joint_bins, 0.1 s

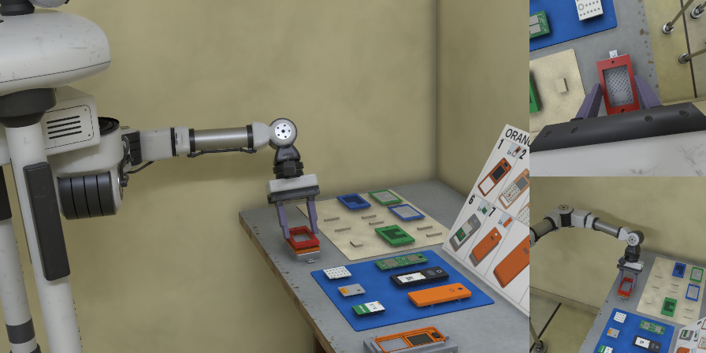R joints -65 84 92 92 69 84 83, 730 81 48, -14 -44 -89, -95 31 0, 55. Torso joints 637. Base. Camera -154 -1206 703, 50 81 -32, 83 -55 -7

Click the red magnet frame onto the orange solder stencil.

128 128 128 128 128 128 128 100 128 128 128 128
